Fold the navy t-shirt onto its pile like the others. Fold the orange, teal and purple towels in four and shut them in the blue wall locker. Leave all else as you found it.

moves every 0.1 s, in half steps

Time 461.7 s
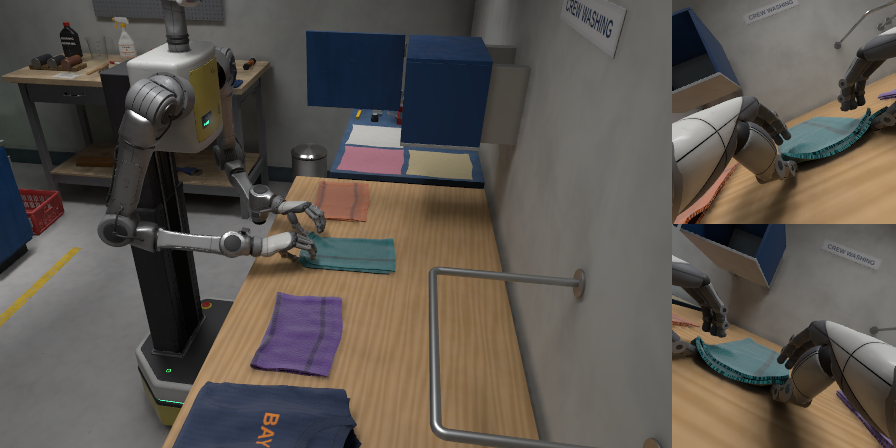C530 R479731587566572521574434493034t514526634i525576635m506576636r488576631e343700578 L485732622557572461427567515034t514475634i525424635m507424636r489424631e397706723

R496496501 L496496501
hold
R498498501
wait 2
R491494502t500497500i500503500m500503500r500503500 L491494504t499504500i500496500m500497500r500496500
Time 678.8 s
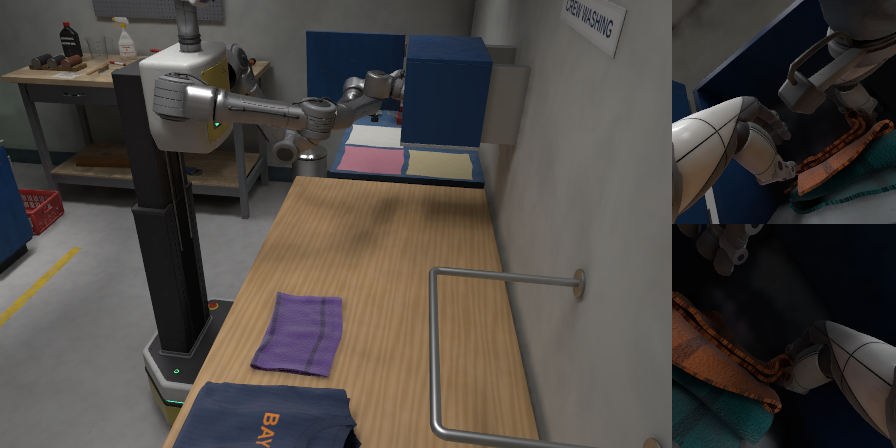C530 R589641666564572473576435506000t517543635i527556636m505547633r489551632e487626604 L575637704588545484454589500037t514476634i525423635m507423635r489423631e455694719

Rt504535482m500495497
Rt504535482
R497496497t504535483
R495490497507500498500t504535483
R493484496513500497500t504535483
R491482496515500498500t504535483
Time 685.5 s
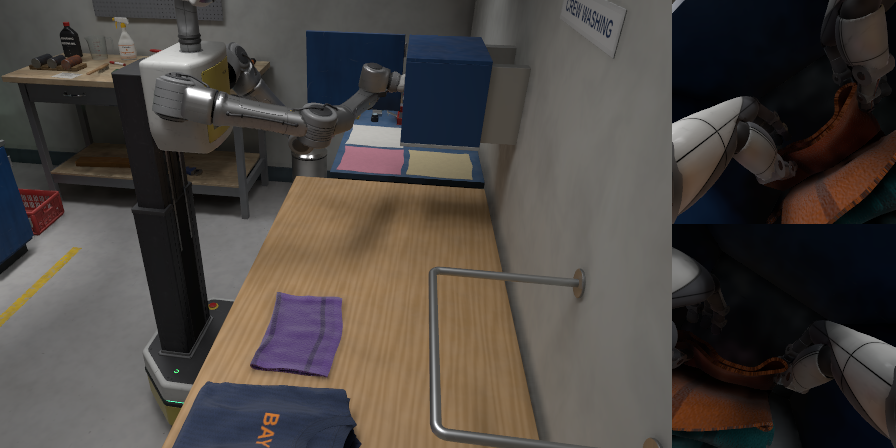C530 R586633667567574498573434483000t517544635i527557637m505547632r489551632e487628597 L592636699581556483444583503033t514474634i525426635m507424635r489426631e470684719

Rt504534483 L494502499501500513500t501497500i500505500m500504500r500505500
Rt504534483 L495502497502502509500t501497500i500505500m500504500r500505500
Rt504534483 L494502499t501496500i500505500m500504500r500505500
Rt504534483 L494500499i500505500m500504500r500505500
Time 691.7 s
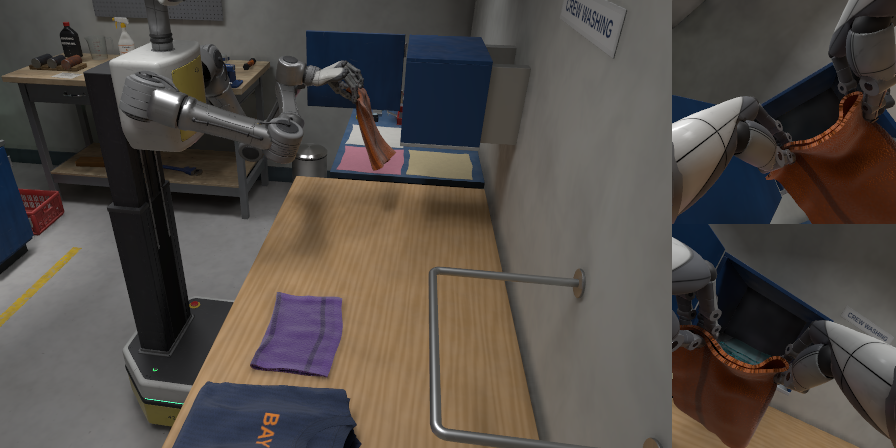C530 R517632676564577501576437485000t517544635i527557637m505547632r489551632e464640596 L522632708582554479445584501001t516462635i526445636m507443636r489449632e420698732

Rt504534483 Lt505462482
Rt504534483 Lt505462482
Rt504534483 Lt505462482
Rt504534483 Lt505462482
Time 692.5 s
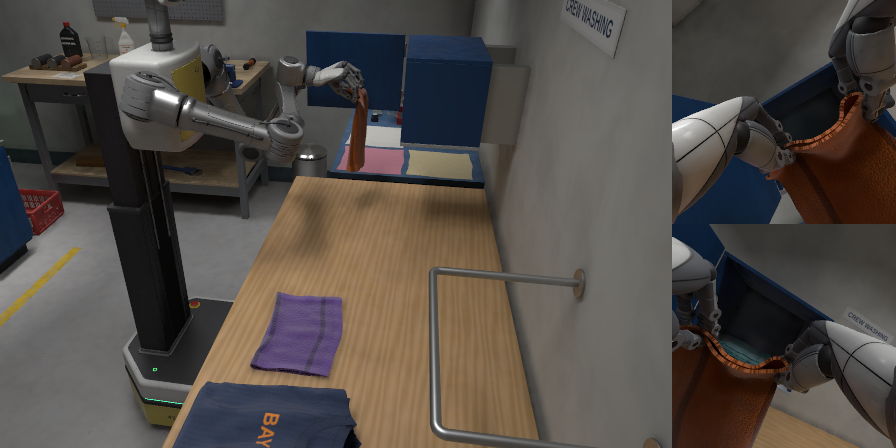C530 R518632675564577501576437484000t517544635i527557637m505547632r489551632e464640596 L523632708581554479445583502001t516462635i526445636m507443636r489449632e420698732

Rt504534483 Lt505462482
Rt504534483 Lt505462482
Rt504534483 Lt505462482
Rt504534483 Lt505462482
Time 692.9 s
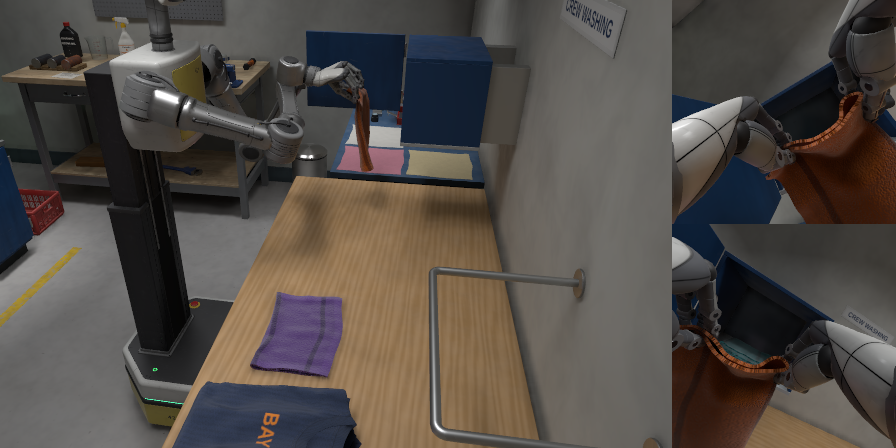C530 R518632675564577501576437484000t517544635i527557637m505547632r489551632e464640596 L523632708581554479445584502001t516462635i526445636m507443636r489449632e420698732

Rt504534483 Lt505462482
Rt504534483 Lt505462482
Rt504534483 Lt505462482
Rt504534483 Lt505462482
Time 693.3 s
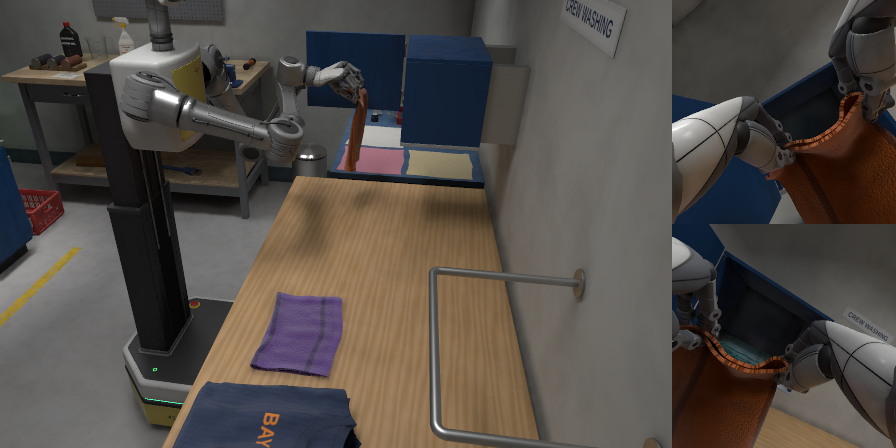C530 R518632675564577501576437484000t517544635i527557637m505547632r489551632e464640596 L523632708581554479445583502001t516462635i526445636m507443636r489449632e420698732

Rt504534483 Lt505462482
Rt504534483 Lt505462482
Rt504534483 Lt505462482
Rt504534483 Lt505462482
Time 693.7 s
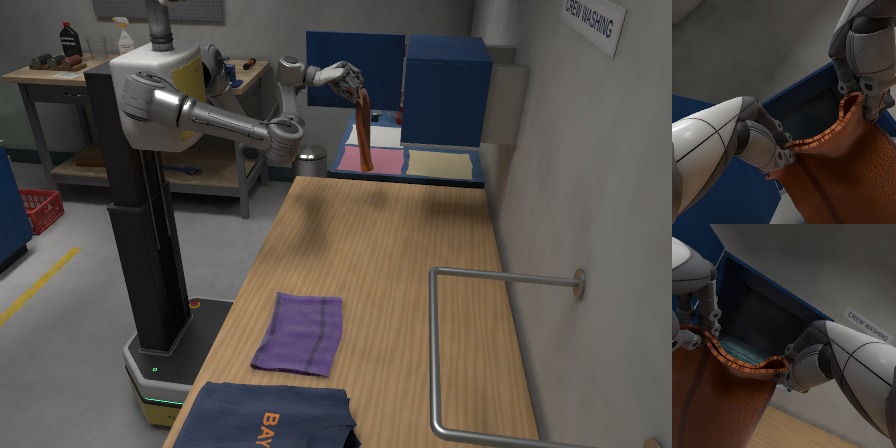C530 R518632675564577501576437484000t517544635i527557637m505547632r489551632e464640596 L523632708581554479445583502001t516462635i526445636m507443636r489449632e420698732

Rt504534483 Lt505462482
Rt504534483 Lt505462482
Rt504534483 Lt505462482
Rt504534483 Lt505462482
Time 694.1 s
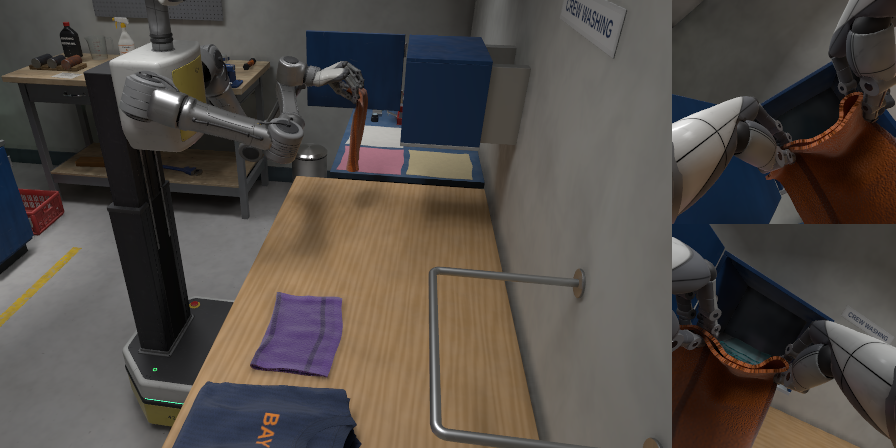C530 R518632675564577501576437484000t517544635i527557637m505547632r489551632e464640596 L523632708581554479445583502001t516462635i526445636m507443636r489449632e420698732

Rt504534483 Lt505462482
Rt504534483 Lt505462482
Rt504534483 Lt505462482
Rt504534483 Lt505462482
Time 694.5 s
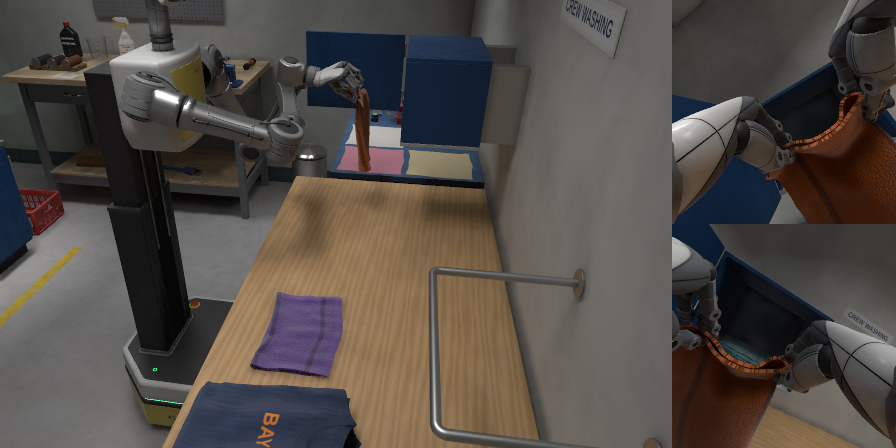C530 R518632675564577501576437484000t517544635i527557637m505547632r489551632e464640596 L523632708581554479445583502001t516462635i526445636m507443636r489449632e420698732

Rt504534483 Lt505462482
Rt504534483 Lt505462482
Rt504534483 Lt505462482
Rt504534483 Lt505462482
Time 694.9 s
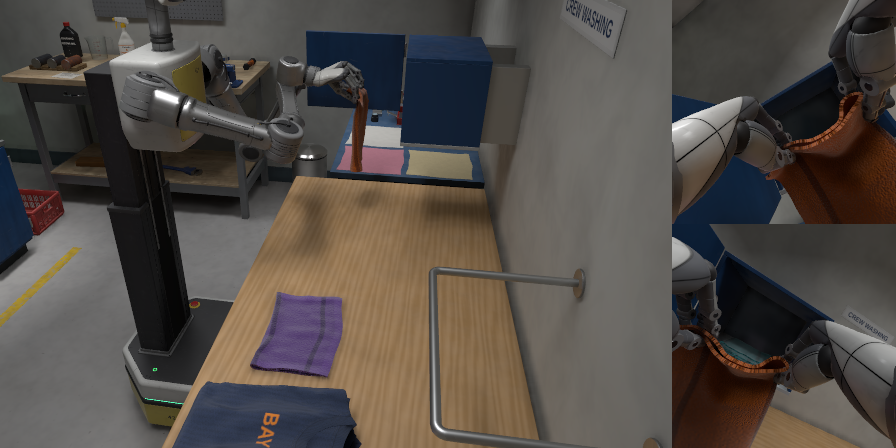C530 R518632675564577501576437484000t517544635i527557637m505547632r489551632e464640596 L523632708581554479445583502001t516462635i526445636m507443636r489449632e420698732

Rt504534483 Lt505462482
Rt504534483 Lt505462482
Rt504534483 Lt505462482
Rt504534483 Lt505462482
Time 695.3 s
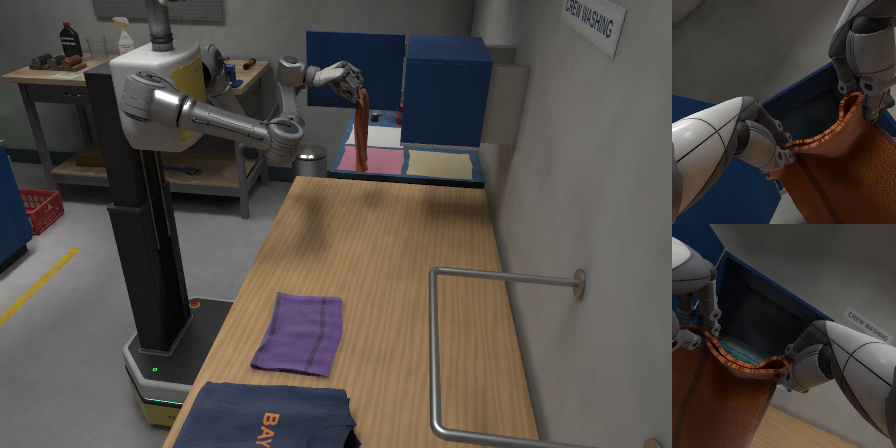C530 R518632675564577501576437484000t517544635i527557637m505547632r489551632e464640596 L523632708581554479445583502001t516462635i526445636m507443636r489449632e420698732

Rt504534483 Lt505462482
Rt504534483 Lt505462482
Rt504534483 Lt505462482
Rt504534483 Lt505462482
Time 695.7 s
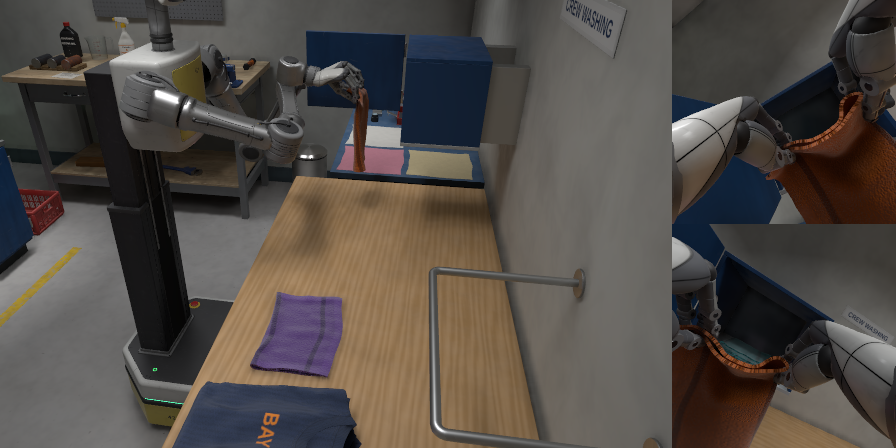C530 R518632675564577501576437484000t517544635i527557637m505547632r489551632e464640596 L523632708581554479445583502001t516462635i526445636m507443636r489449632e420698732

Rt504534483 Lt505462482
Rt504534483 Lt505462482
Rt504534483 Lt505462482
Rt504534483 Lt505462482
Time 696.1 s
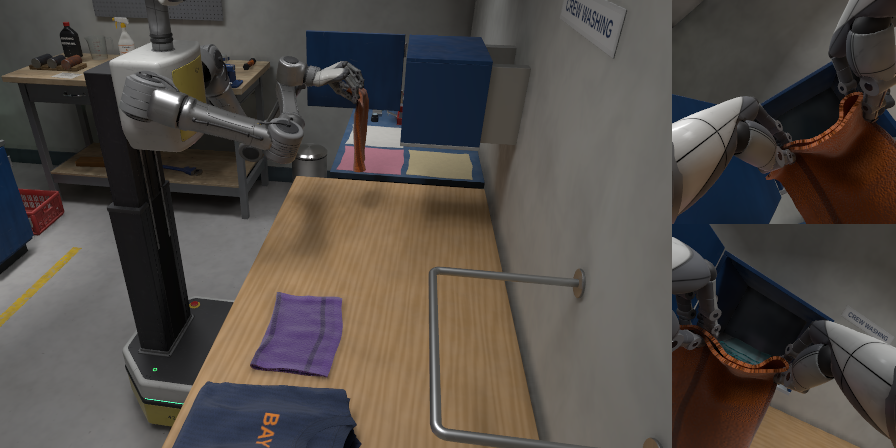C530 R518632675564577501576437484000t517544635i527557637m505547632r489551632e464640596 L523632708581554479445583502001t516462635i526445636m507443636r489449632e420698732

Rt504534483 Lt505462482
Rt504534483 Lt505462482
Rt504534483 Lt505462482
Rt504534483 Lt505462482
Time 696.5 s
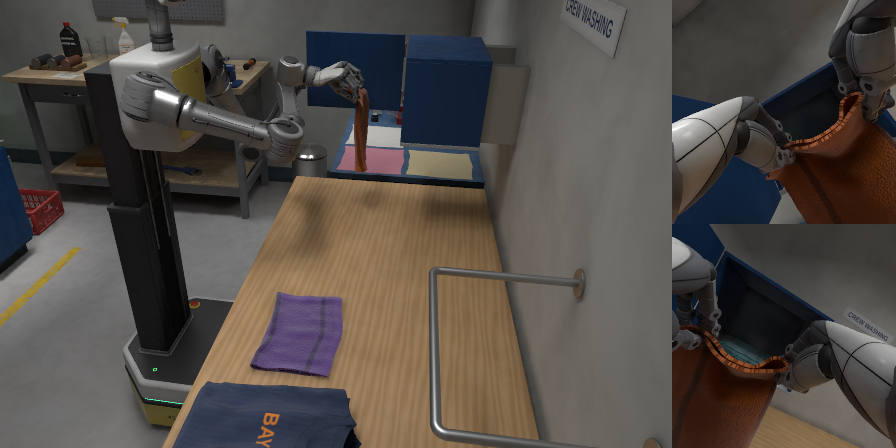C530 R518632675564577501576437484000t517544635i527557637m505547632r489551632e464640596 L523632708581554479445583502001t516462635i526445636m507443636r489449632e420698732

Rt504534483 Lt505462482
Rt504534483 Lt505462482
Rt504534483 Lt505462482
Rt504534483 Lt505462482
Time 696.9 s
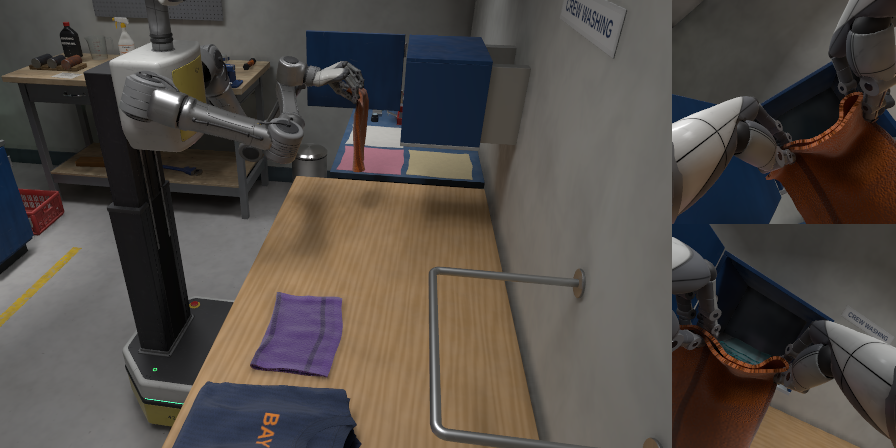C530 R518632675564577501576437484000t517544635i527557637m505547632r489551632e464640596 L523632708581554479445583502001t516462635i526445636m507443636r489449632e420698732

Rt504534483 Lt505462482
Rt504534483 Lt505462482
Rt504534483 Lt505462482
Rt504534483 Lt505462482
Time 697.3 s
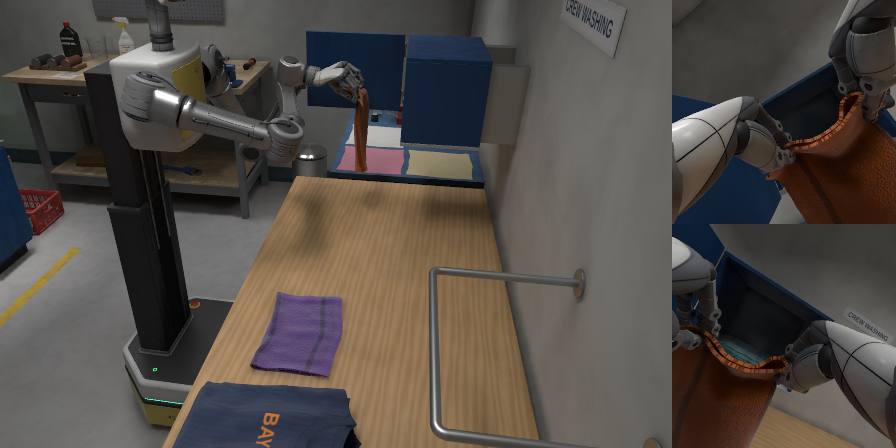C530 R518632675564577501576437484000t517544635i527557637m505547632r489551632e464640596 L523632708581554479445583502001t516462635i526445636m507443636r489449632e420698732

Rt504534483 Lt505462482
Rt504534483 Lt505462482
Rt504534483 Lt505462482
Rt504534483 Lt505462482
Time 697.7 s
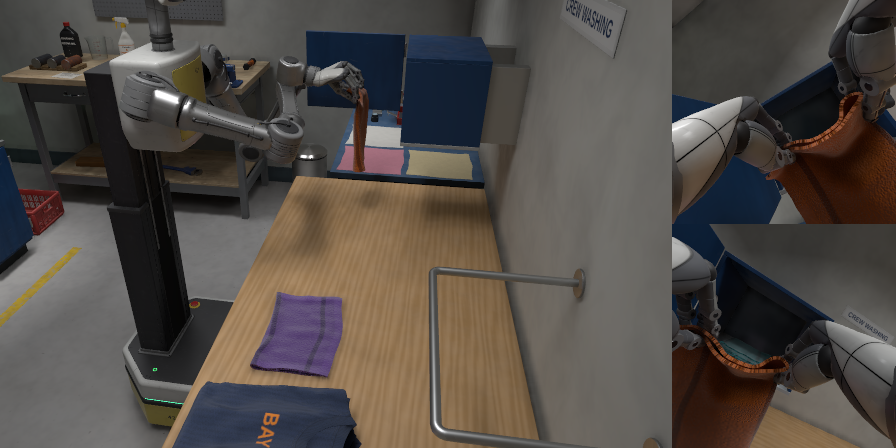C530 R518632675564577501576437484000t517544635i527557637m505547632r489551632e464640596 L523632708581554479445583502001t516462635i526445636m507443636r489449632e420698732

Rt504534483 Lt505462482
Rt504534483 Lt505462482
Rt504534483 Lt505462482
Rt504534483 Lt505462482
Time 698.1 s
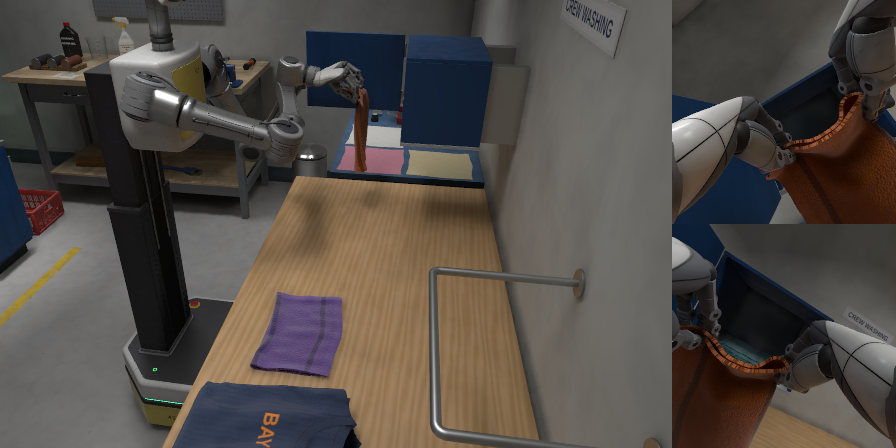C530 R518632675564577501576437484000t517544635i527557637m505547632r489551632e464640596 L523632708581554479445583502001t516462635i526445636m507443636r489449632e420698732

Rt504534483 Lt505462482
Rt504534483 Lt505462482
Rt504534483 Lt505462482
Rt504534483 Lt505462482
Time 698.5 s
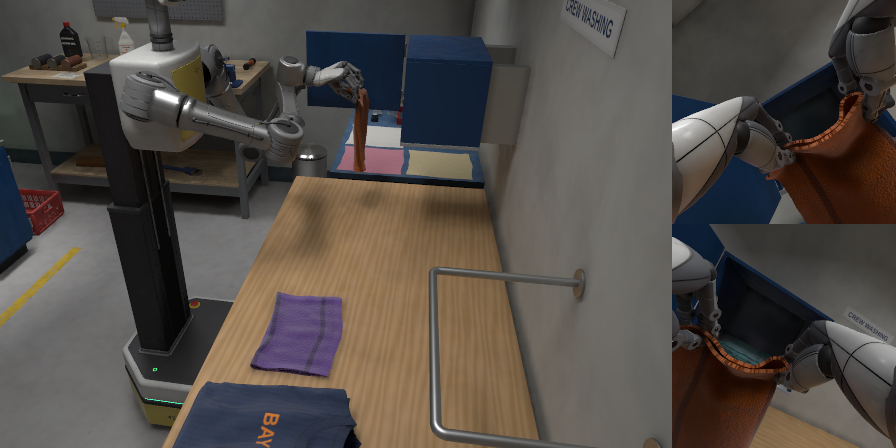C530 R518632675564577501576437484000t517544635i527557637m505547632r489551632e464640596 L523632708581554479445583502001t516462635i526445636m507443636r489449632e420698732

Rt504534483 Lt505462482
Rt504534483 Lt505462482
R498498493t504534483 L498498493t505462482
R501500486500498500500t504534483 L501500486500502500500t505462482
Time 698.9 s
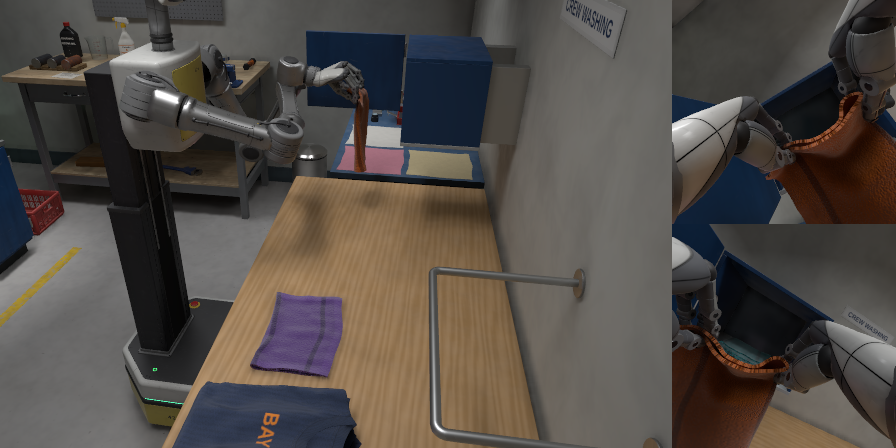C530 R518632675564577501576437485000t517544635i527557637m505547632r489551632e464640596 L523633707581554479445583502001t516462635i526445636m507443636r489449632e420698731

R505504470501496502500t504534483 L505504472501504502500t505462482
R509508455501494502500t504534483 L509506457501506504500t505462482
R515510442501492502500t504534483 L514510446501508504500t505462482
R517514432501490502500t504534483e493510422 L516514438503510505500t505462482
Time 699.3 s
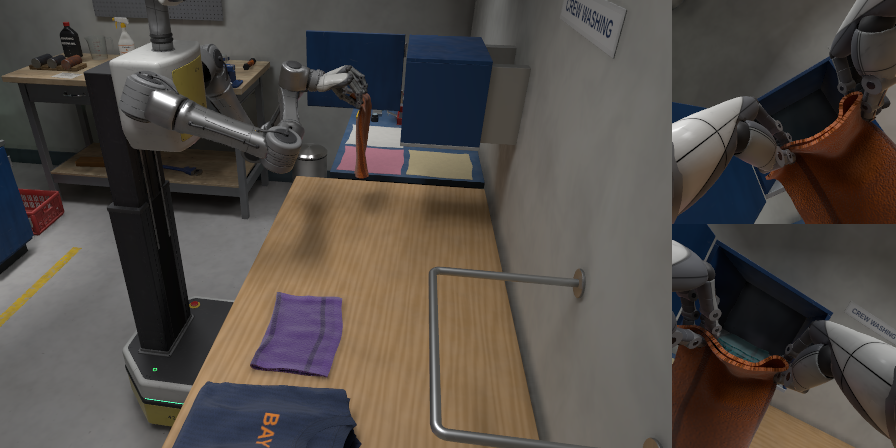C530 R521635665562578505578439488000t517544635i527557637m505547632r489551632e463642586 L526635698579557475443582505001t516462635i526445636m507443636r489449632e423698728

R518518430503490505500t504534483 L517516434503510505500t505462482
R517518432503490505500t504534483 L517516434502510507500t505462482
R517518434501490502500t504534483 L516516436500510506500t505462482
R517518434501490502500t504534483e477508420 L516520438501510504500t505462482
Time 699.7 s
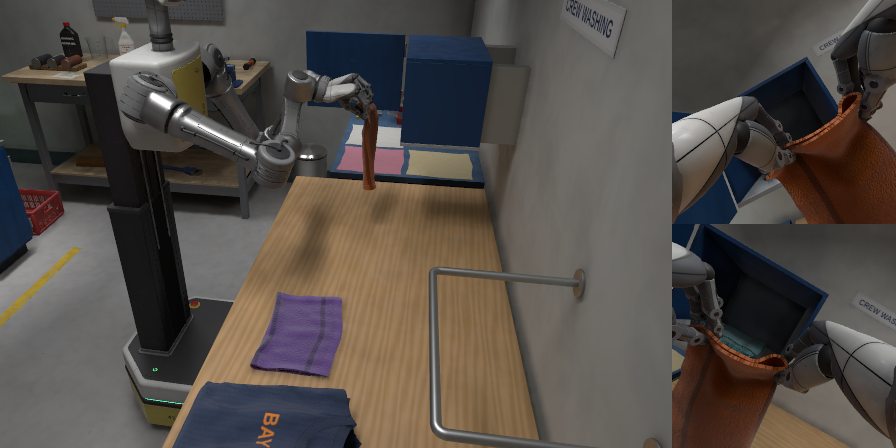C530 R525639651559580510581441493000t517544635i527557637m505547632r489551632e459646568 L530639684574560471440579511001t516462635i525445636m507443636r489449632e427697722

R518520435501492504500t504534483e476504422 L516520438501510504500t505462482
R518522435501494504500t504534483e474506430 L516520438502506507500t505462482
R518524435501496502500t504534483 L516522438502504507500t505462482e520496476
R516524436501498502500t504534483 L516524436500502506500t505462482e518492486
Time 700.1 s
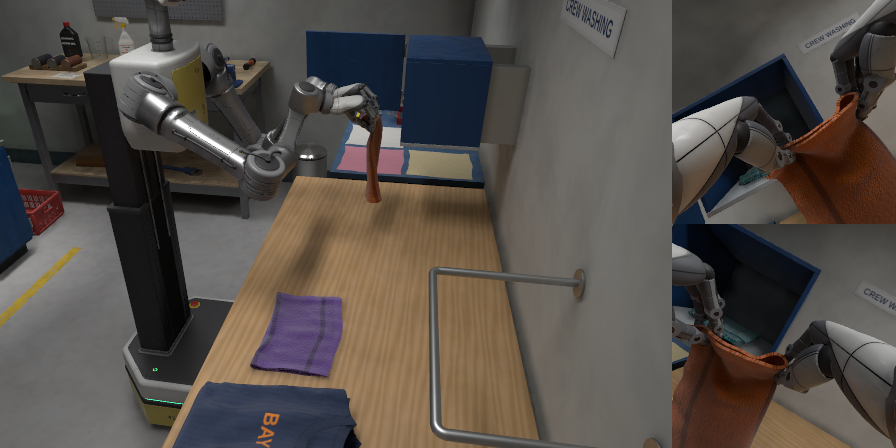C530 R530645637556581513582444496000t517544635i527557637m505547632r489551632e454647554 L534645670570564468437576514001t516462635i525445636m507443636r489449632e430697716

R516528438t504534483 L516526438500500506500t505462482e520490493
R515530440500500502500t504534483 L515528440502500507500t505462482e521490491
R517532440499500504500t504534483 L517530440502500507500t505462482e522490493
R517530440t504534483 L517532440500500506500t505462482e523488491
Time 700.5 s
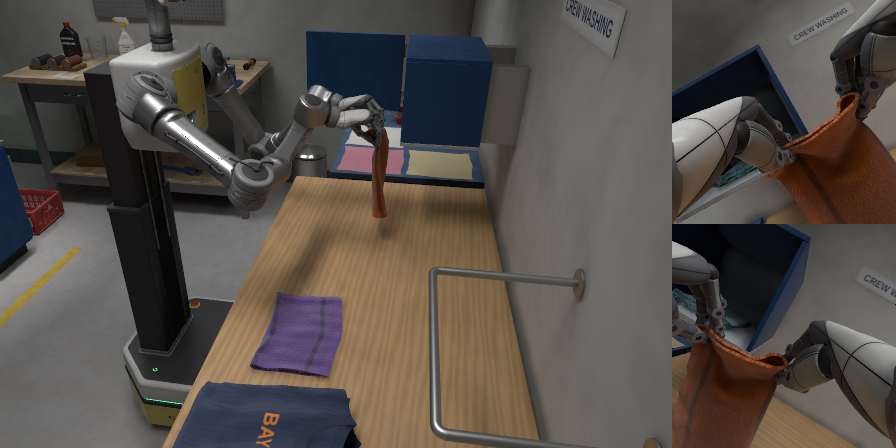C530 R534652625554583513584446497000t517544635i527557637m505547632r489551632e448648543 L538652657567568470433572515001t516462635i525445636m507444636r489449632e434695714

R516530444501502502500t504534483 L516530446500500506500t505462482e521490491
R512528452t504534483 L514526454500502506500t505462482e522488495
R509522465500500502500t504534483 L509520465t505462482e517490498
R505512479t504534483 L505512479500500502500t505462482
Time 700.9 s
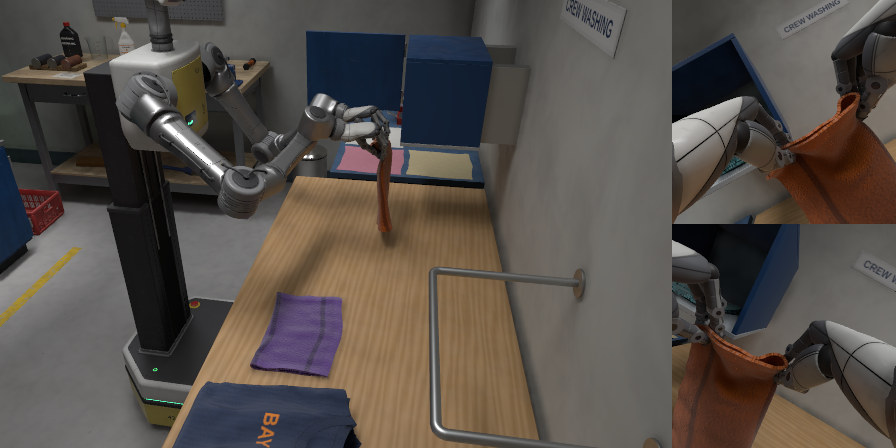C530 R537657615553584513585447496000t517544635i527557637m505547632r489551632e443650536 L541657648564571470430570516001t516462635i525446636m507444636r489449632e438693713

R500504490t504534483 L500504490t505462482
Rt504534483 Lt505462482
Rt504534483 Lt505462482
Rt504534483 Lt505462482
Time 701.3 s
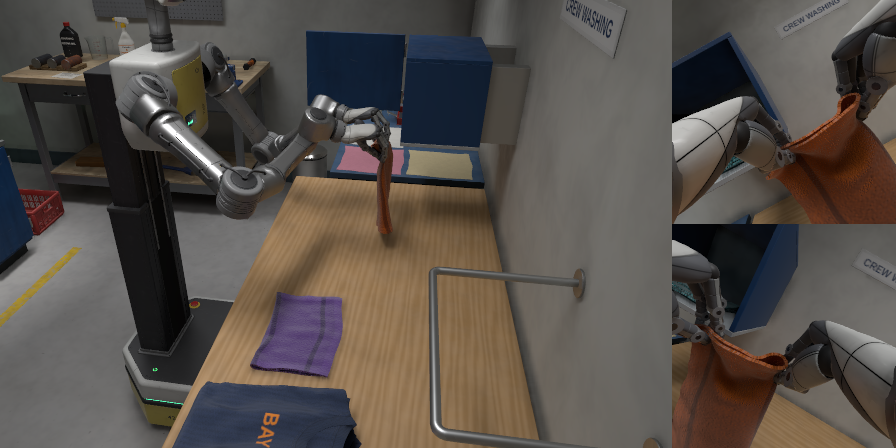C530 R537658614553584513585447496000t517544635i527557637m505547632r489551632e442650535 L541658647564571470430570515001t516462635i525446636m507444636r489449632e438693711

Rt504534483 Lt505462482
Rt504534483 Lt505462482
R498498501t504534483 L497500503t505462482
R499498504t504534483 L499500506t505462482
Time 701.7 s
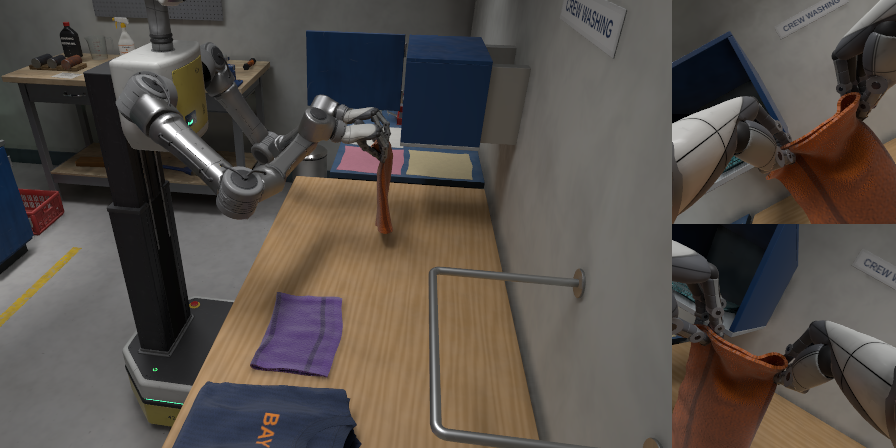C530 R537658614553584513585447496000t517544635i527557637m505547632r489551632e442650536 L541658648564571470430570515001t516462635i525446636m507444636r489449632e438693712

Rt504534483 Lt505462482
Rt504534483 L498498501t505462482
R498498501t504534483 Lt505462482
Rt504534483 Lt505462482
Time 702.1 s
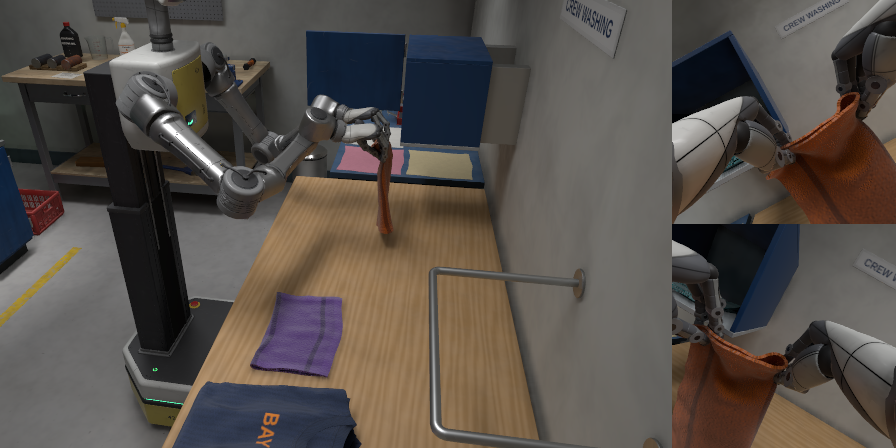C530 R537658615553584513585447496000t517544635i527557637m505547632r489551632e442650536 L541658648564571470430570515001t516462635i525446636m507444636r489449632e438693712

Rt504534483 Lt505462482
Rt504534483 Lt505462482
Rt504534483 Lt505462482
Rt504534483 Lt505462482
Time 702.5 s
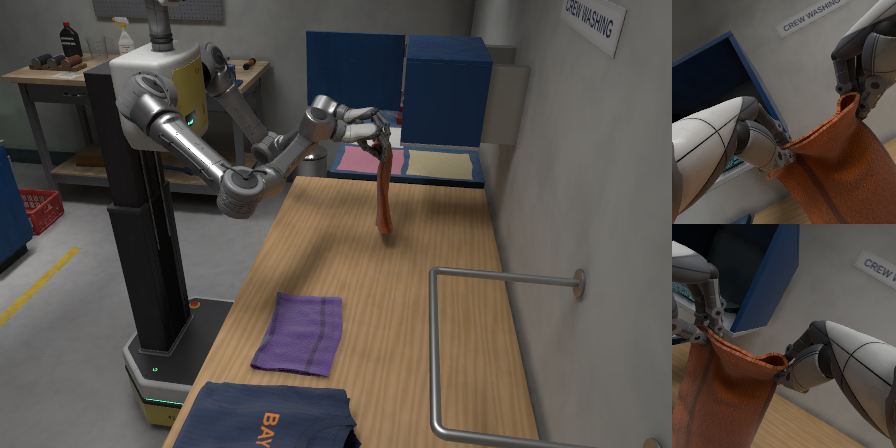C530 R537658615553584513585447496000t517544635i527557637m505547632r489551632e442650536 L541658648564571470430570515001t516462635i525446636m507444636r489449632e438693712

Rt504534483 Lt505462482
Rt504534483 Lt505462482
Rt504534483 Lt505462482
Rt504534483 Lt505462482
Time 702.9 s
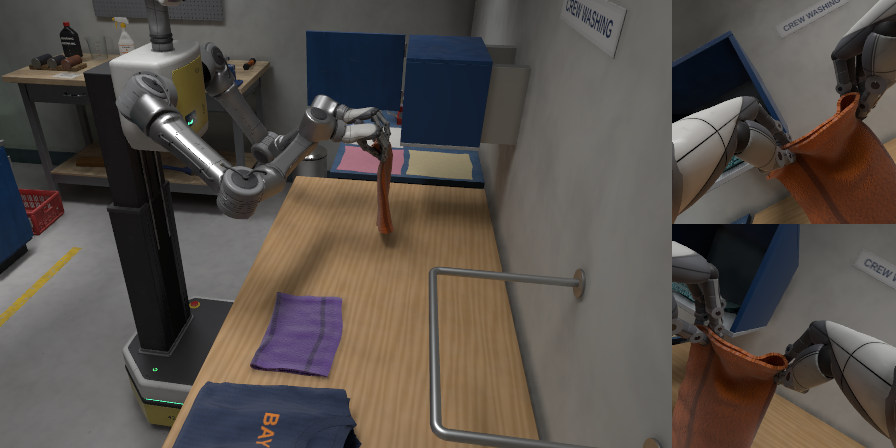C530 R537658615553584513585447496000t517544635i527557637m505547632r489551632e442650536 L541658648564571470430570515001t516462635i525446636m507444636r489449632e438693712

Rt504534483 Lt505462482
Rt504534483 Lt505462482
Rt504534483 Lt505462482
Rt504534483 Lt505462482
Rt504534483 Lt505462482
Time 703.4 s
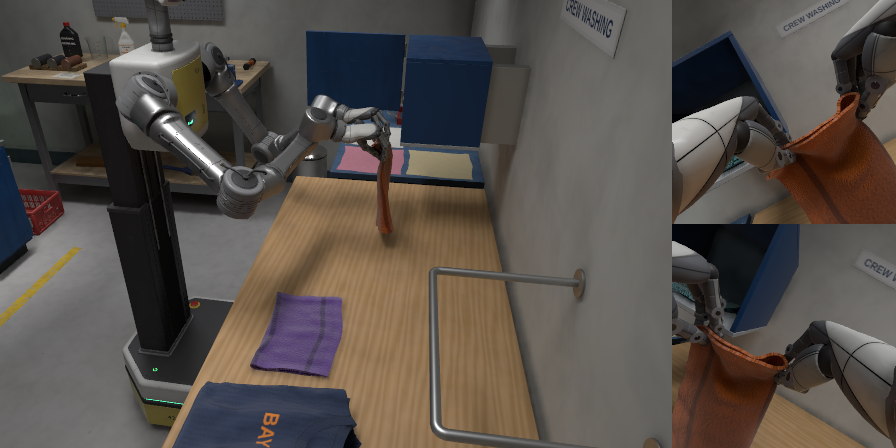C530 R537658615553584513585447496000t517544635i527557637m505547632r489551632e442650536 L541658648564571470430570515001t516462635i525446636m507444636r489449632e438693712

Rt504534483 Lt505462482
Rt504534483 Lt505462482
Rt504534483 Lt505462482
Rt504534483 Lt505462482
